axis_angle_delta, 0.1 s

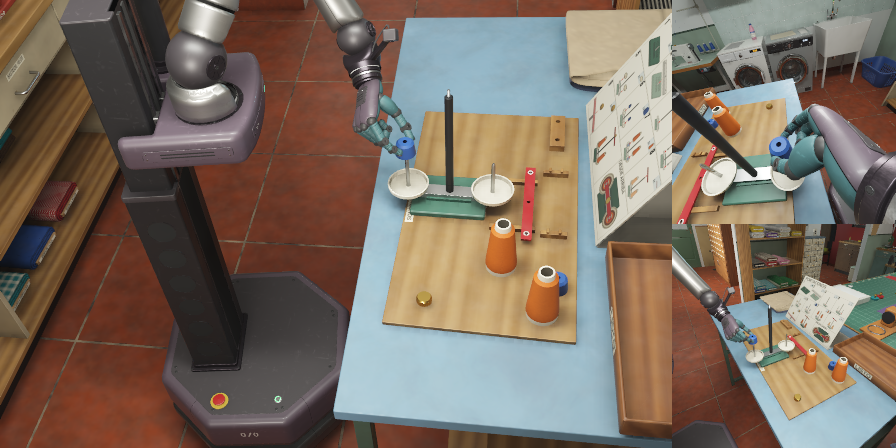R 441 -79 154, 62 -36 -70, -50 -87 1, 19, tips 15 22 124, 15 68 125, 6 45 63, -10 43 56, -22 42 51. Base. Camera 465 -1248 1186, -10 68 -73, 99 3 -11

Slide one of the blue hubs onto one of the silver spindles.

position: 0.1 0.1 -0.7; rotation: 0.44 -0.31 -0.84 0.1; gripper: 0.4; thumb: 0.1 1.4 -0.3; index: 0.2 -1.3 -0.3; middle: 0.0 0.0 0.0; ring: 0.0 0.0 0.0; little: 0.1 0.0 0.0
